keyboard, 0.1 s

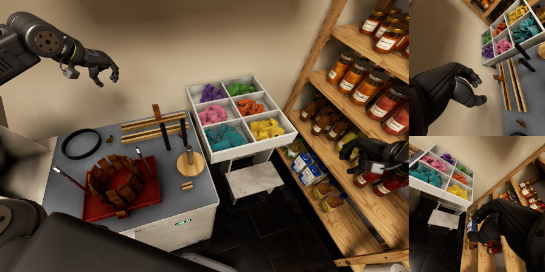R 367 417 232, -1 100 0, 13 0 99, 26, tips 13 20 105, 19 59 105, 5 59 105, -8 34 56, -18 32 50. L -300 347 481, -20 97 16, -67 -2 -74, 27, tips 13 -20 105, 20 -59 105, 6 -59 106, -9 -34 55, -18 -33 49. Base. Head 17 52. Camera 719, 0 79 61, 100 0 0

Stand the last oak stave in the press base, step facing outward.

L> d7 r3 w23 k2 q3 l1
